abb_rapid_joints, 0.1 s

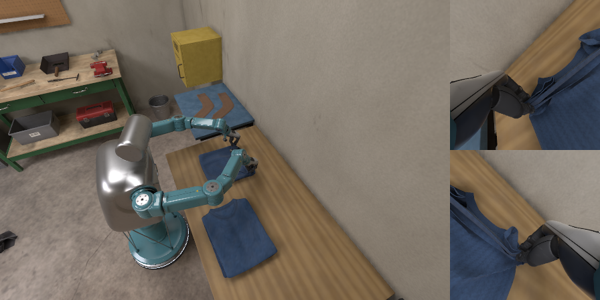R joints 106 18 -98 63 69 -62 52, 714 -121 851, -7 0 -100, 100 -1 -7, 0, tips 16 40 125, 22 52 126, 4 44 124. L joints 92 16 -70 62 49 -74 44, 715 118 853, -7 0 -100, -100 0 7, 0, tips 15 -36 125, 21 -50 125, 4 -50 125. Torso joints 180. Base. Camera 268 -788 1924, 26 62 -75, 91 -40 -2
T_ROB_R: MoveAbsJ [105.8,18.4,-97.6,63.1,68.7,-61.9,52.5], vmax, fine, tool0;
T_ROB_R: g_MoveTo 0.0;
T_ROB_R: Set_thumb [16.2,39.5,124.9];
T_ROB_R: Set_index [22.3,51.6,126.1];
T_ROB_R: Set_middle [4.0,44.4,124.3];
T_ROB_L: MoveAbsJ [92.2,16.5,-70.4,62.3,49.4,-73.9,43.8], vmax, fine, tool0;
T_ROB_L: g_MoveTo 0.0;
T_ROB_L: Set_thumb [15.3,-35.8,125.3];
T_ROB_L: Set_index [21.4,-49.7,125.5];
T_ROB_L: Set_middle [4.2,-49.7,125.5];
Set_torso [179.5];
Set_base [0.0,0.0,0.0];

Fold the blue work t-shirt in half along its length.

T_ROB_R: MoveAbsJ [109.5,21.8,-98.8,71.4,68.1,-63.8,57.3], vmax, fine, tool0;
T_ROB_R: Set_thumb [20.8,80.6,101.9];
T_ROB_R: Set_index [17.5,22.7,110.1];
T_ROB_R: Set_middle [5.6,33.8,117.9];
T_ROB_L: MoveAbsJ [93.2,19.6,-69.8,70.5,49.2,-77.7,47.3], vmax, fine, tool0;
T_ROB_L: Set_thumb [20.9,-78.5,101.8];
T_ROB_L: Set_index [17.5,-22.7,110.3];
T_ROB_L: Set_middle [5.1,-35.8,117.1];
